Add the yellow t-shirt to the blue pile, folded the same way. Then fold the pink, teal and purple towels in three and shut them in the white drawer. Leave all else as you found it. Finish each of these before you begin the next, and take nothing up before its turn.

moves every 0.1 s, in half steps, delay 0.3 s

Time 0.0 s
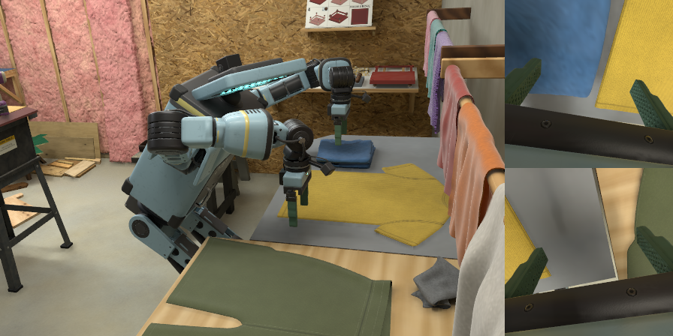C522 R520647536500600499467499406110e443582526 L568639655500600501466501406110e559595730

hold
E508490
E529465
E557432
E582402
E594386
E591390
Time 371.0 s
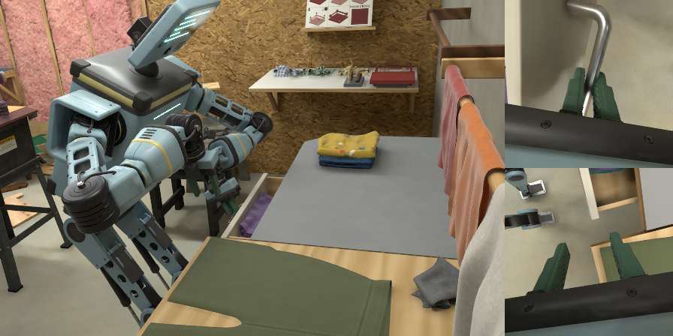C522 R459637555516596521594491467050e406605484 L476690616544587477416549526012e497634691

L534498489497502486500
L531498490497502488500
L529498491497502488500
L529498491498502490500
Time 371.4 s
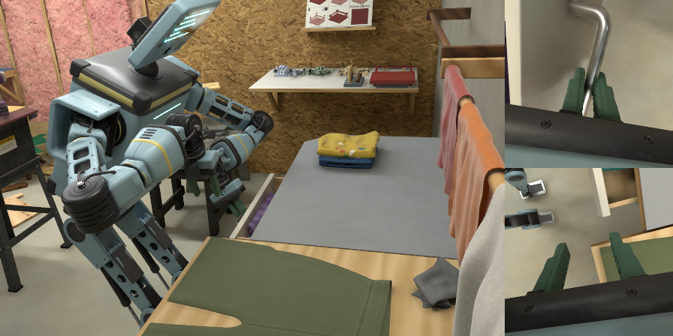C522 R459637555516596521594491467050e406605484 L482689614551582475421557524012e498633691

L529498491498502490500
L527498491498502492500
L525498492498502492500
L523498492498502492500
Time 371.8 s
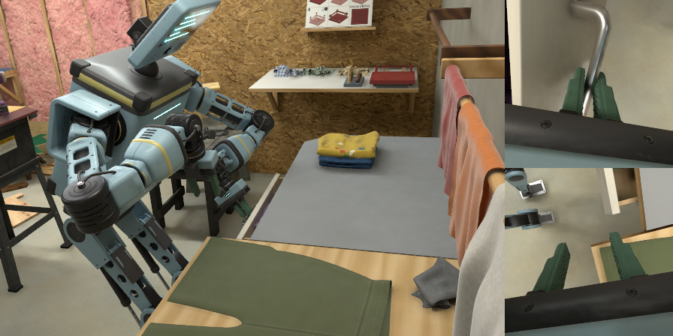C522 R459637555516596521594491467050e406605484 L488689613556578474425562523012e498632691

L521498493498502492500
L519498493499502494500
hold
L508498498
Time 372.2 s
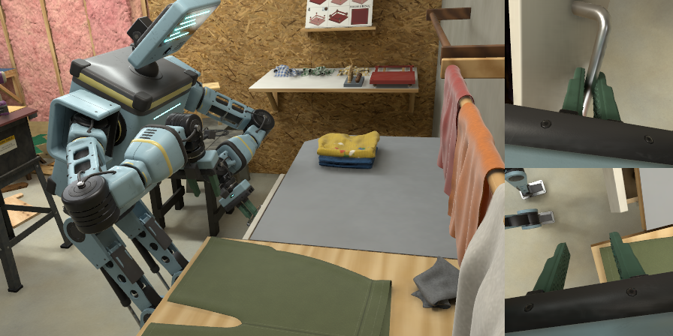C522 R459637555516596521594491467050e406605484 L492689611560575473428566522012e498632691

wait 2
L506498499
L512498497
L515498494
L515498494
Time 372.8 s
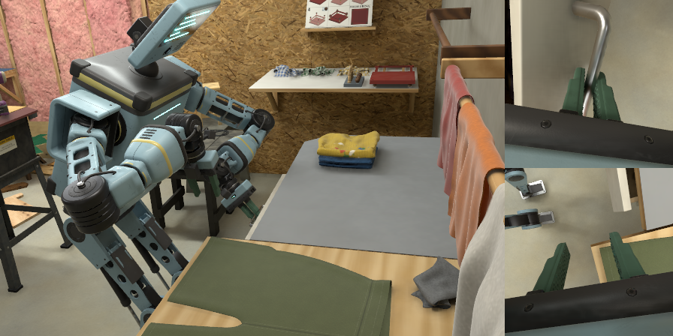C522 R459637555516596521594491467050e406605484 L493689611560575472428566522012e498632691

L514498497e505490497
L514498497e505490497
L515498494e504492499
L515498494e502494500
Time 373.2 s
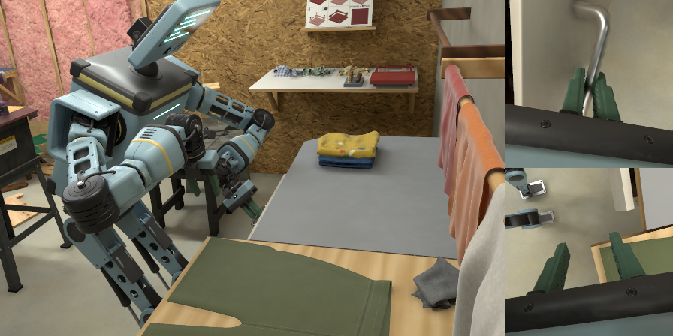C522 R459637555516596521594491467050e406605484 L495689610560575472428566522012e499631691

L515498494e504494499
L513498495
L513498495
L513498495
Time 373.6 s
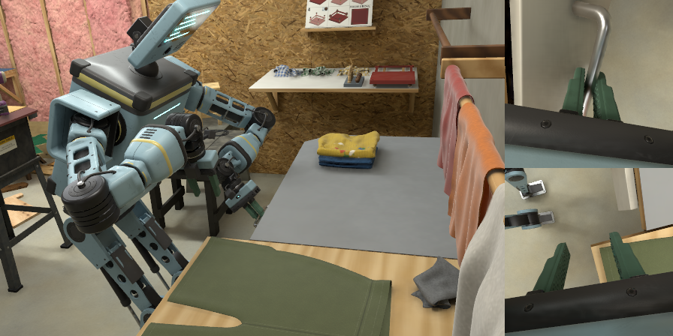C522 R459637555516596521594491467050e406605484 L497689610560575472428566522012e499630691

L513498495
L511498495
L511498495
L509498496
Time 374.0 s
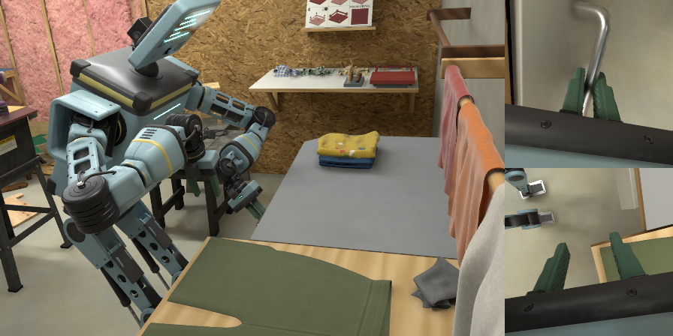C522 R459637555516596521594491467050e406605484 L499689609560575472428566522012e500629691

L509498496
L509498496
L509498496
L509496496
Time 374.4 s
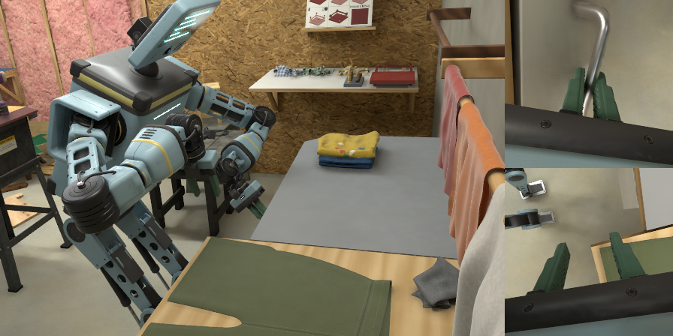C522 R459637555516596521594491467050e406605484 L500689609560575472428566522012e500629691

L509496496
L511496495
L513496495
L517496494
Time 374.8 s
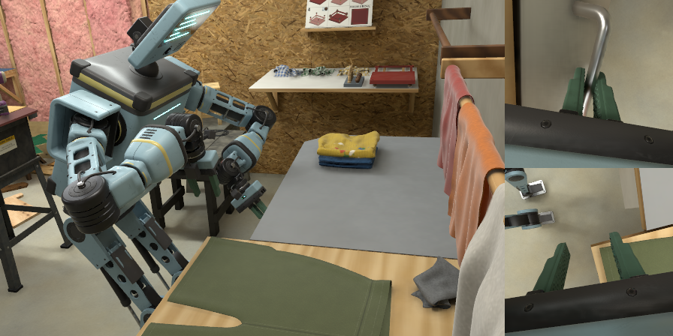C522 R459637555517596521594491467050e406605484 L501689608560575472428566522012e500628691

L502500500500500500500
L502498500500500498500
hold
hold
hold
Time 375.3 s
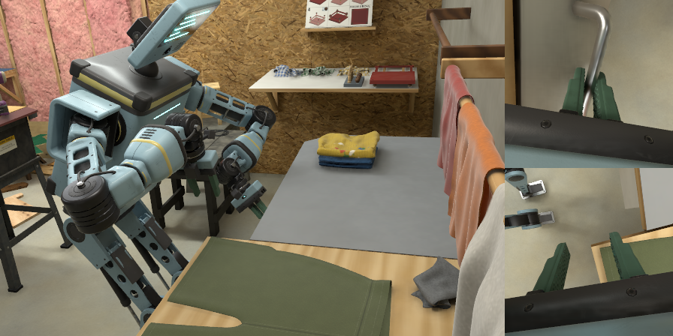C522 R459637555516596521594491467050e406605484 L501689608560575472428566522012e500629691

hold
L501498498500502498514
hold
hold
hold
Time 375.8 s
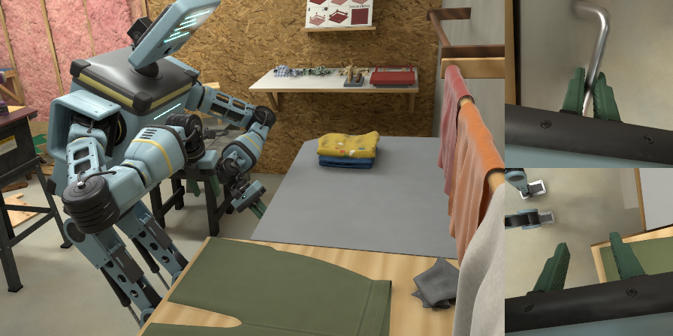C522 R459637555516596521594491467050e406605484 L501689608560575472428566522012e500629691

hold
hold
L489488505502500500490
L478478510
L472470511500500498507
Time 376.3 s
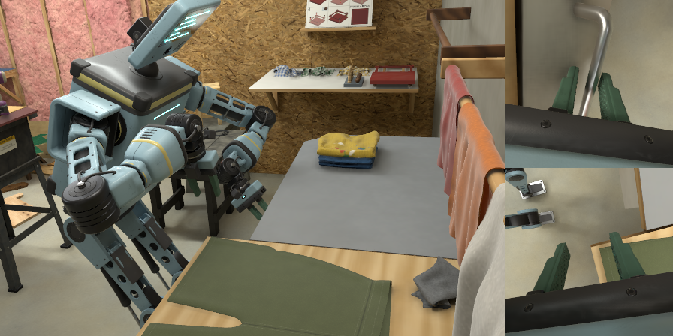C522 R459637555516596521594491467050e406605484 L501689608561574472429567523025e500629691

L472468513500500500514
L476464512502500508500
L483460513501500514503e511474512
L485456516503502522500
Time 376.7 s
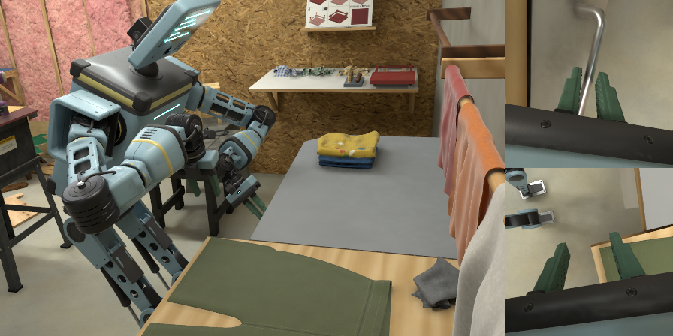C522 R459637555516596521594491467050e406605484 L496683610561574472429567523030e500628692

L486452520505504530504
L491448523504504534500
L492444525504504534504
L494444526506502532500
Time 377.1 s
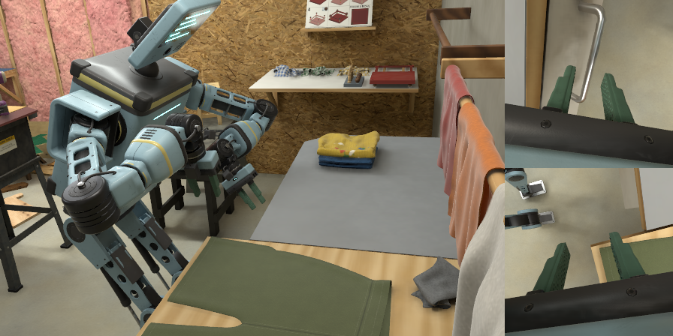C522 R459637555516596521594491467050e406605484 L492672615545585473418552526037e503621697

L497444528505502530500
L499444529502502526500
L501444531503502520504e498450542
L504448532502502518500e494456541
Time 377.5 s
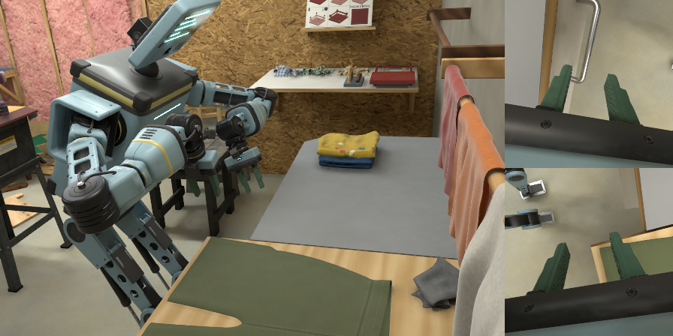C522 R459637555516596521594491467050e406605484 L491662620526593475410533529041e504611706

L504450532502502516500
L504452534502502516500
L506454533503502514504
L508458531503502514500
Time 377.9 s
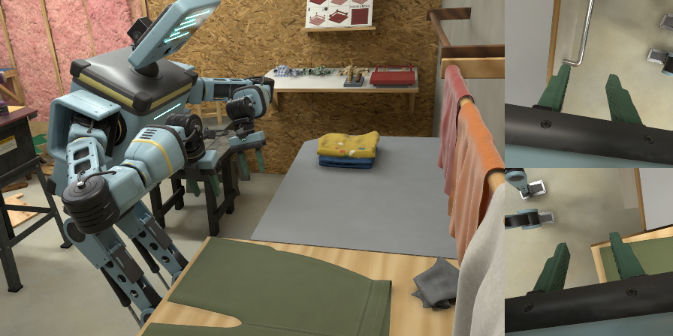C522 R459637555516596521594491467050e406605484 L491649628511597477407519532045e502602715

L505464530503502512500
L506468525500500510500
L505474521500500510500
L503484514
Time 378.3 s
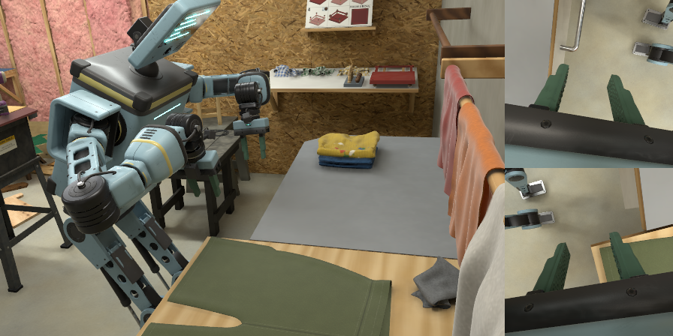C522 R459637555516596521594491467050e406605484 L493641634503598478406510533049e499597722

hold
hold
hold
hold
